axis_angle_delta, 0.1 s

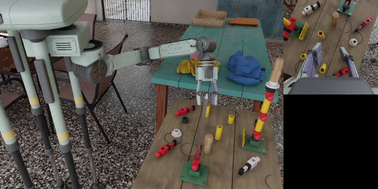R 732 -37 145, 1 -48 -88, -100 -2 -1, 54. Base. Camera 463 -884 697, -2 85 -52, 100 1 -2

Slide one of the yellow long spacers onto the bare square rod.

position: 0.8 5.3 -0.9; rotation: -0.54 -0.05 0.84 6.5
base: 0.0 0.0 0.0
